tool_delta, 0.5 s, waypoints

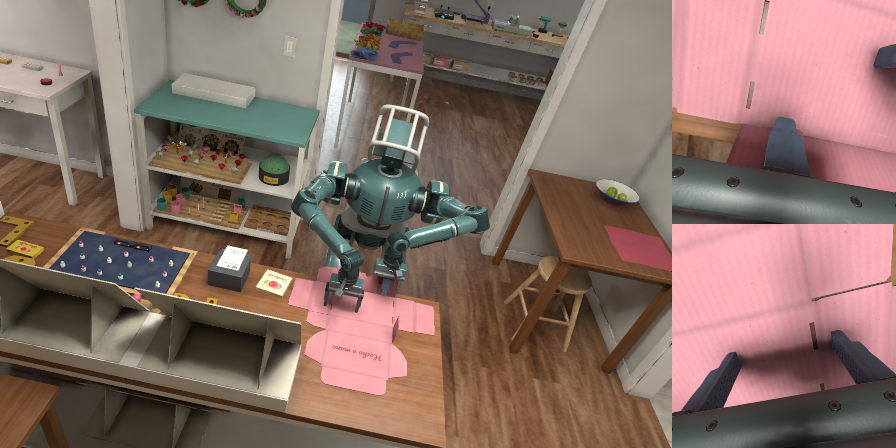R 210 1218 1169, 0 100 -1, -99 0 14, 100. L 365 1203 1244, -4 98 -18, -99 -1 13, 0. Base. Camera 1233, 9 59 80, 99 -16 0

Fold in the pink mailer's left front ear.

R499499513501499499501 L542451495500500500511 B500500500
